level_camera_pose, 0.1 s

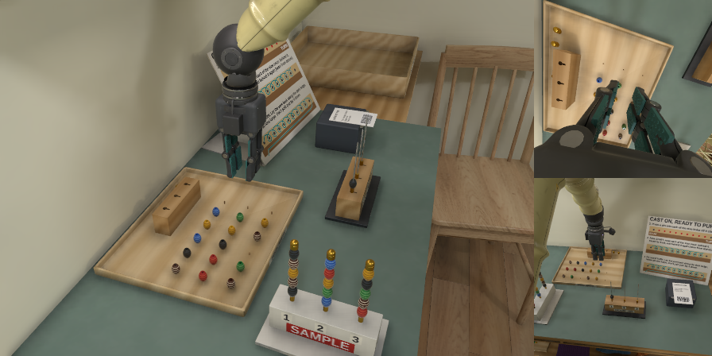R -48 504 774, 1 100 0, 94 -1 -33, 26. Base. Camera 1443, 0 57 82, 100 0 0
R488626443501600500594499467026 B500500500

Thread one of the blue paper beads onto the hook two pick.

R477634443499600500594501466026
